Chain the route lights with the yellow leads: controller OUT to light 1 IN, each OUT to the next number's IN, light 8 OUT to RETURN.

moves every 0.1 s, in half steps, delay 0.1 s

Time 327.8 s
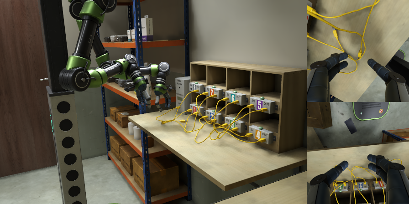C513 R485582590524596511459500591046t500469645i512531647m488532646e413537532 L510603650515599502435512425046t500532646i512469646m488469647e426542666

hold
hold
hold
R497500502 L497500502
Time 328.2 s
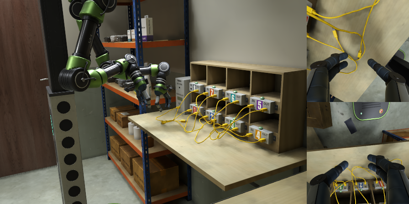C513 R485583590524596511459500591046t500469645i512531647m488532646e413537531 L510603650515599502435512425046t500532646i512469646m488469647e426542666

R497510502e500512500 L496510501e500512500
R497526500e500528500 L497526500e500528500
R497542500e500544500 L497542500e500544500
R497546500e500548500 L500546500e500548500
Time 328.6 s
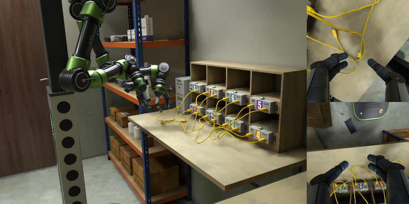C513 R485584590524596511459500591046t500469645i512531647m488532646e413538531 L510605650515599502435512425046t500532646i512469646m488469647e426544666

R497536500e500540500 L498536501e500540500
hold
hold
L497500500
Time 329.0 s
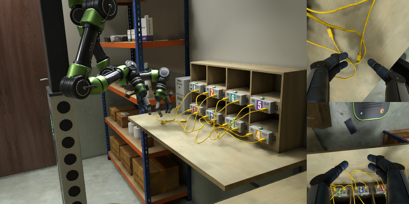C513 R485591590524596511459500591046t500469645i512531647m488532646e413545531 L510612650515599502435512425046t500532646i512469646m488469647e426551666

hold
hold
R498500501
L498504501500500503500
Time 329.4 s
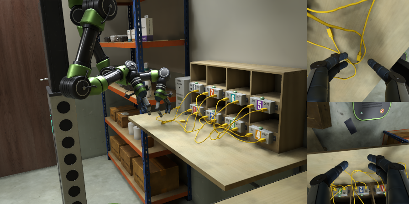C513 R485591590524596511459500591046t500469645i512531647m488532646e413545531 L510612650515599502435512425046t500532646i512469646m488469647e426551666

L497516502500500510500
L498528504501498519500
L500528503502498526500
L501518502503500528500
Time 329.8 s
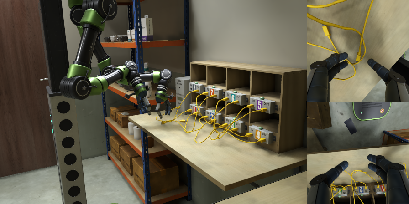C513 R485591590524596511459500591046t500469645i512531647m488532646e413545531 L510615650509600502435507425046t500532646i512469646m488469647e429549666

L502506499503500520500
hold
L497498500
hold
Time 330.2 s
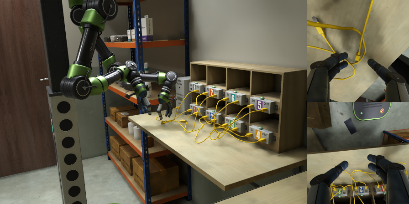C513 R485591590524596511459500591046t500469645i512531647m488532646e413545531 L510617650497600504434501424046t500532646i512469646m488469647e438546665

hold
hold
hold
L507502500496500495500t500494500i500505500m500506500
L514504499494500492500t500489500i500512500m500512500
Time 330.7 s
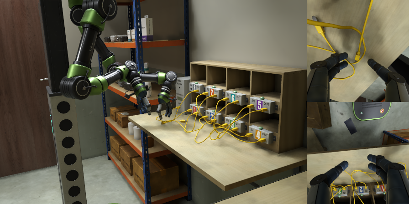C513 R485591590524596511459500591046t500469645i512531647m488532646e413545531 L510617650497600504434501424046t500532646i512469646m488469647e438545665

L519506499492498489500t500497499i500502500m500502500
L519508499490498490500t500487496i500510498m500510498
L515510497490498490500t500496500i500505500m500504500
L510512497490500490500t500489497i500509498m500509498
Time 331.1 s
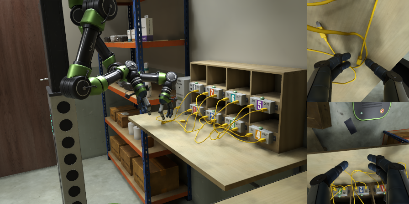C513 R485591590524596511459500591046t500469645i512531647m488532646e413545531 L513618650502600500435501424031t500523644i512476646m488476646e438545666

L504514499494500492500t500502502i500500501m500501501
L500518500t500494499i500505499m500506499
L498520501t500504502i500498501m500498501
L497520500
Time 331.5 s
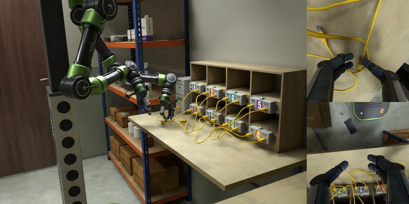C513 R485591590524596511459500591046t500469645i512531647m488532646e413545531 L515620649506600496435501424019t500517644i512482646m488482646e438545667

L494518499
L490518500
L484516502
L481512504
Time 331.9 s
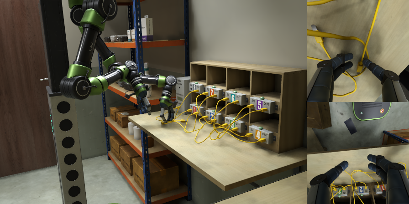C513 R485591590524596511459500591046t500469645i512531647m488532646e413545531 L514624649507600496435501424022t500520645i512481646m488481646e438545667

L480506507
L479504508t500501500
L483502510
L486500511
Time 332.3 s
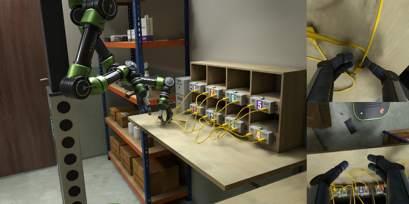C513 R485591590524596511459500591046t500469645i512531647m488532646e413545531 L511626650507600496435501424022t500520645i512481646m488481646e436547667

hold
L492500503
Lt500502501
hold
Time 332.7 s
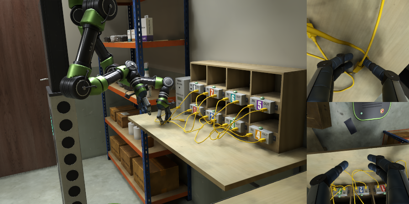C513 R485591590524596511459500591046t500469645i512531647m488532646e413545531 L510626651507600496435501424022t500520645i512481646m488481646e434547667

hold
hold
hold
L494498499500510500500
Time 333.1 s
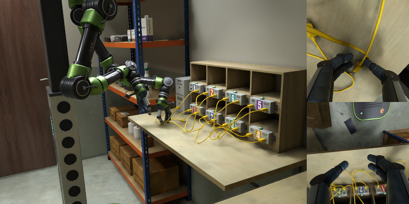C513 R485591590524596511459500591046t500469645i512531647m488532646e413545531 L510626651507600496435501424023t500520646i512481646m488481646e434547667

L493498498500520500500
L489498498500528500500
L488500501500530500500
L486500505500532500500t500502500
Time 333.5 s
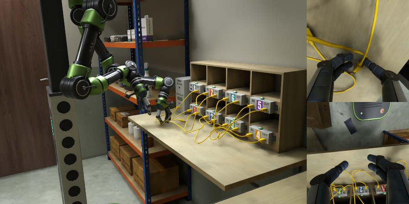C513 R485591590524596511459500591046t500469645i512531647m488532646e413545531 L509626651506600495427501431022t500520645i512481646m488481646e435547667

L487500509500530500500
L490500510500520500500
L493500510t500503501
L495500506t500504501
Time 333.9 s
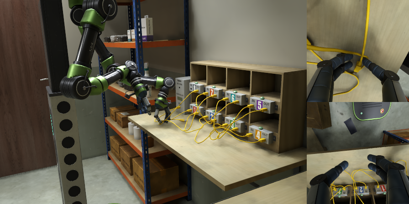C513 R485591590524596511459500591046t500469645i512531647m488532646e413545531 L507626652506600494418501443022t500519645i512481646m488481646e436547667

hold
hold
L496500501t500504501
hold
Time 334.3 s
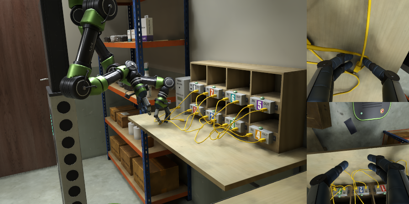C513 R485591590524596511459500591046t500469645i512531647m488532646e413545531 L507626653505600494417501444023t500520645i512481646m488481646e435547667

hold
hold
hold
L494500502502504499500t500504501
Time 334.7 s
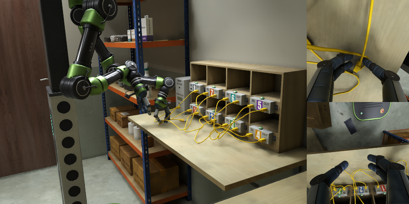C513 R485591590524596511459500591046t500469645i512531647m488532646e413545531 L507626653505600494417501444023t500520645i512481646m488481646e435547667

L492500506503506500500t500504502
L488502511504508502500
L488504514504506502500
L490504517504506502500
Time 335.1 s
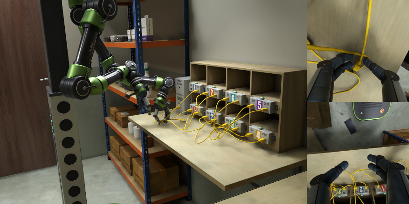C513 R485591590524596511459500591046t500469645i512531647m488532646e413545531 L506626654505600495416501446023t500521646i512481646m488481646e435547667

L490502517504506502500
L491502512
hold
hold
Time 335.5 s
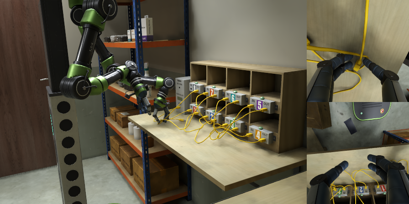C513 R485591590524596511459500591046t500469645i512531647m488532646e413545531 L505626657504600497414501448023t500520646i512481646m488481646e435547668

hold
Lt500504500
hold
hold
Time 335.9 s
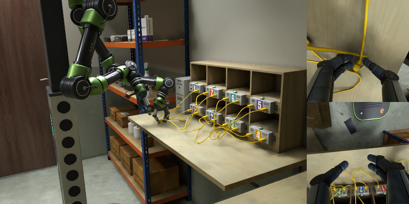C513 R485591590524596511459500591046t500469645i512531647m488532646e413545531 L505626657503600497414501449022t500520645i512481646m488481646e435547668

hold
Lt500505501
hold
hold
hold
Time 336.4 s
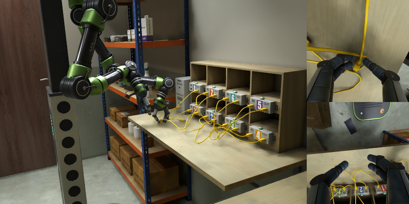C513 R485591590524596511459500591046t500469645i512531647m488532646e413545531 L505626657503600497414501449023t500521645i512481646m488481646e435547668

L495500504500502497500
L493498508
L491496514501502494500t500504502
L489496518499500496500
L487496519500500493500
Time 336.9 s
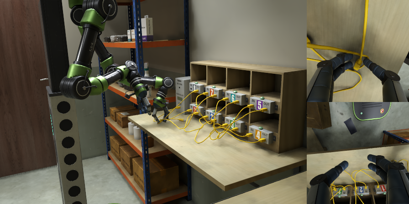C513 R485591590524596511459500591046t500469645i512531647m488532646e413545531 L505626658505600497414503449024t500522646i512481646m488481646e434548668

L489498518498500494500
hold
hold
Lt500503500
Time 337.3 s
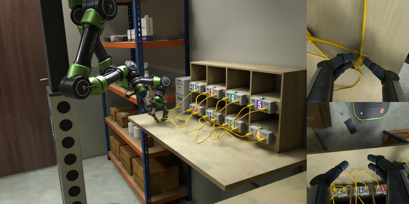C513 R485591590524596511459500591046t500469645i512531647m488532646e413545531 L503626661508600496414505449024t500521646i512481646m488481646e430549669

Lt500502500
hold
hold
hold
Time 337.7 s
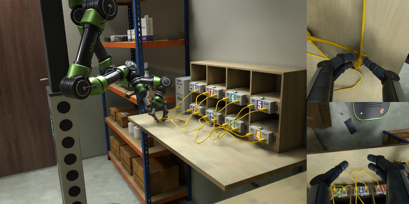C513 R485591590524596511459500591046t500469645i512531647m488532646e413545531 L503626661508600496414505449023t500521646i512481646m488481646e430549669

L496498501t500496500i500504500m500504500
Lt500495500
Lt500495500i500504500m500505500
Lt500496500i500504500m500505500
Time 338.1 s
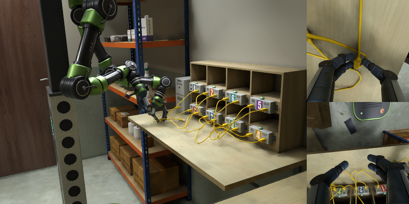C513 R485591590524596511459500591046t500469645i512531647m488532646e413545531 L503626661508600496414505449017t500517645i512483646m488483646e430549669

Lt500496500i500504500m500505500
Lt500501500i500504500m500505500
Lt500499500i500501500m500501500
Lt500488495i500509497m500510496
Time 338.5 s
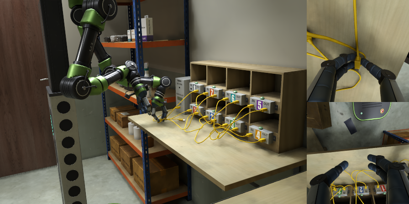C513 R485591590524596511459500591046t500469645i512531647m488532646e413545531 L503626661508600496414505449011t500515646i512487647m488487647e430549669

Lt500476488i500517492m500518491
Lt500470482i500523488m500524487
Lm500524488
hold
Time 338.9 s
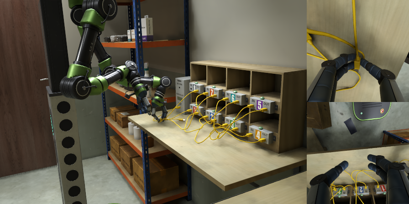C513 R485591590524596511459500591046t500469645i512531647m488532646e413545531 L503626661508600496414505449007t500511644i512487646m488488646e430549669

hold
hold
L497488500499500486500
L494476499499502468500
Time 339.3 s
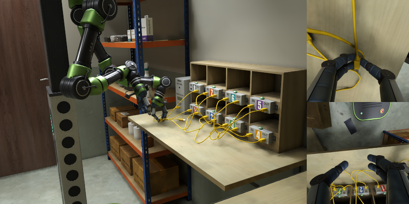C513 R485591590524596511459500591046t500469645i512531647m488532646e413545531 L503626661508600496414505449007t500511644i512487646m488488646e430549669

L490460500498504444500
L490442500499506431500
L499410506503518430500
L514382509511532440500
